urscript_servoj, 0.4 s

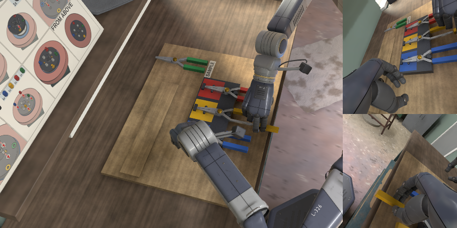R joints 42 92 -106 116 98 -39 -22, 332 -23 48, -1 0 -100, 1 100 0, 9, tips 15 34 124, 23 58 125, 7 59 125, -10 42 56, -22 42 51. L joints 59 84 -87 100 98 -60 -22, 477 159 101, -1 0 -100, -50 87 0, 21, tips 15 -29 124, 24 -64 125, 6 -65 126, -10 -41 66, -21 -39 60. Torso joints 498. Base. Camera 267 815 1094, 24 -59 -77, -95 -32 -5
servoj([0.7270, 1.5973, -1.8523, 2.0332, 1.7050, -0.6893, -0.3793]) # right
rq_move(230) # right
set_thumb([0.015, 0.034, 0.124]) # right
set_index([0.023, 0.058, 0.125]) # right
set_middle([0.007, 0.059, 0.125]) # right
set_ring([-0.010, 0.042, 0.056]) # right
set_little([-0.022, 0.042, 0.051]) # right
servoj([1.0215, 1.4614, -1.5108, 1.7411, 1.7052, -1.0433, -0.3863]) # left
rq_move(200) # left
set_thumb([0.015, -0.029, 0.124]) # left
set_index([0.024, -0.064, 0.125]) # left
set_middle([0.006, -0.065, 0.126]) # left
set_ring([-0.010, -0.041, 0.066]) # left
set_little([-0.021, -0.039, 0.060]) # left
set_torso([0.498])
set_base([0.000, 0.000, 0.0000])

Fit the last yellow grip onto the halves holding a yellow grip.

servoj([0.7232, 1.5894, -1.8440, 2.0109, 1.7203, -0.7018, -0.4031]) # right
rq_move(255) # right
set_thumb([0.017, 0.048, 0.119]) # right
set_index([0.022, 0.051, 0.123]) # right
set_middle([0.006, 0.052, 0.122]) # right
set_little([-0.021, 0.041, 0.051]) # right
set_middle([0.006, -0.064, 0.126]) # left
set_ring([-0.010, -0.041, 0.065]) # left
set_base([0.000, 0.000, -0.0002])
